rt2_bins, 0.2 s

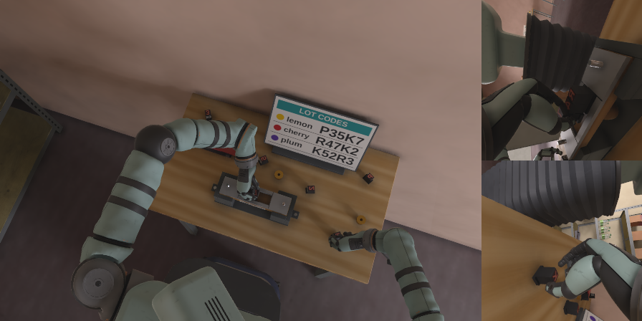R 355 -269 893, 35 31 -88, -58 81 6, 20, tips 12 17 104, 13 63 105, 5 36 63. L 388 6 965, -4 -50 -87, 100 -3 -3, 8, tips 13 -25 104, 13 -53 105, 6 -37 53. Base. Camera 101 -62 2256, 27 10 -96, 32 -95 -1

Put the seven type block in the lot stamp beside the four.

0 130 130 120 128 128 128 208 128 132 128 128 125 128 128 128 127 128 128 124 128 128 128 255 128 130 129 128 127 129 128 128 128 128 128 128
